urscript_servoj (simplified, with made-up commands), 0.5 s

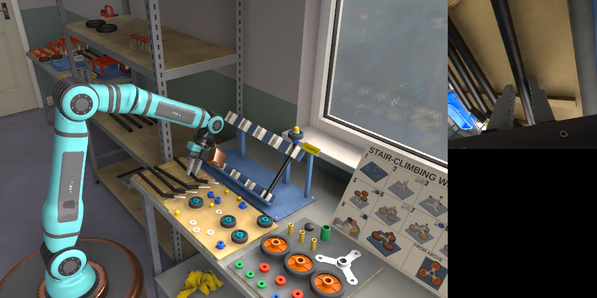R joints -78 11 108 -2 90 93, 187 534 32, -6 -49 -87, 23 84 -49, 22. Base. Camera 1237 -387 924, -60 63 -49, 74 68 -2
servoj([-1.3557, 0.1878, 1.8919, -0.0435, 1.5789, 1.6217])
rq_move(204)
set_base([0.000, 0.000, 0.0000])

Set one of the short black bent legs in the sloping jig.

servoj([-1.3555, 0.1879, 1.8928, -0.0430, 1.5789, 1.6212])
rq_move(255)
set_base([0.000, 0.000, -0.0005])
